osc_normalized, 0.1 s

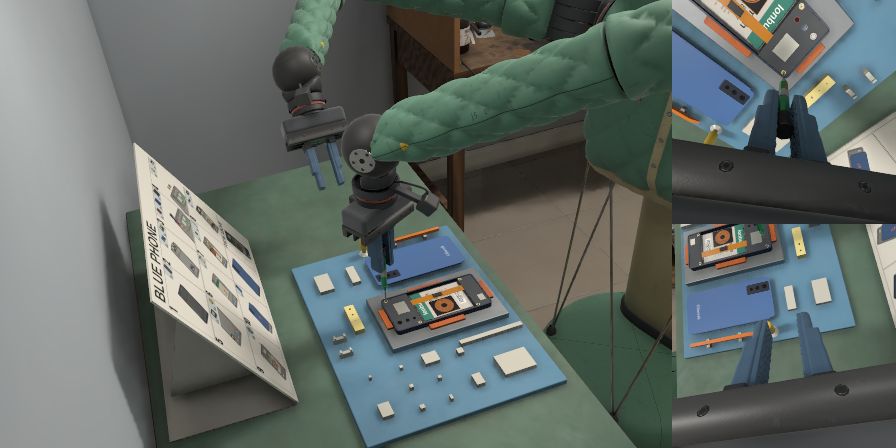R 765 -188 158, 19 68 -71, 96 -26 0, 24. L 799 8 120, 0 0 -100, 98 22 0, 12. Camera 1265 716 829, -39 -70 -60, -83 55 -10

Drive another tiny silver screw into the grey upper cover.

[0.000, 0.000, 0.000, 0.000, 0.000, 0.000, 0.56, 0.000, 0.000, 0.000, 0.000, 0.000, 0.000, 1.00]
